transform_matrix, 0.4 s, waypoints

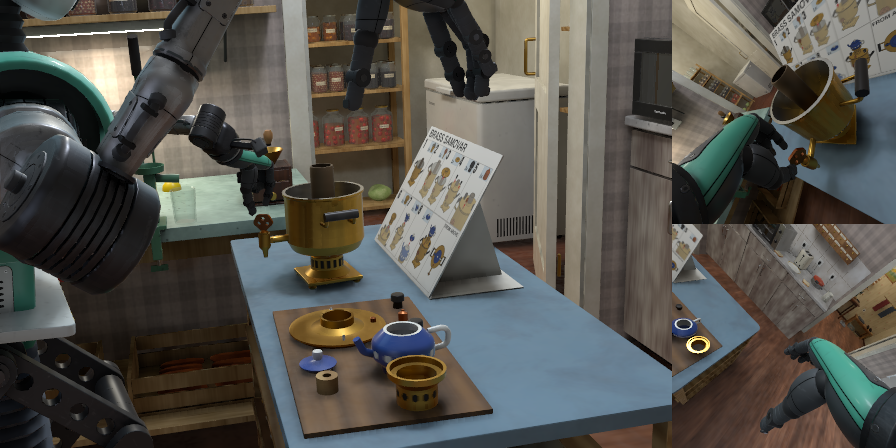R 366 -470 468, 1 0 -100, 100 1 1, 96, tips 15 -12 123, 21 106 124, 4 106 125, -13 107 122, -28 104 102. L 479 350 180, 7 21 -98, -85 -50 -17, 14, tips 15 -26 125, 15 -68 125, 7 -43 74, -10 -40 66, -21 -39 60. Base. Camera -4 -1128 546, 39 88 -26, 91 -41 -5
right matrix: -0.009 1.000 0.006 0.366 1.000 0.009 0.002 -0.470 0.002 0.006 -1.000 0.468; gripper: 0.096; thumb: 0.015 -0.012 0.123; index: 0.021 0.106 0.124; middle: 0.004 0.106 0.125; ring: -0.013 0.107 0.122; little: -0.028 0.104 0.102
left matrix: 0.525 -0.848 0.070 0.479 -0.839 -0.502 0.209 0.350 -0.142 -0.169 -0.975 0.180; gripper: 0.014; thumb: 0.015 -0.026 0.125; index: 0.015 -0.068 0.125; middle: 0.007 -0.043 0.074; ring: -0.010 -0.040 0.066; little: -0.021 -0.039 0.060
base: 0.000 0.000 0.000

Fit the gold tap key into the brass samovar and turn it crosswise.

left matrix: 0.739 -0.674 -0.004 0.487 -0.674 -0.739 0.013 0.362 -0.012 -0.007 -1.000 0.182; gripper: 0.015; little: -0.021 -0.039 0.059
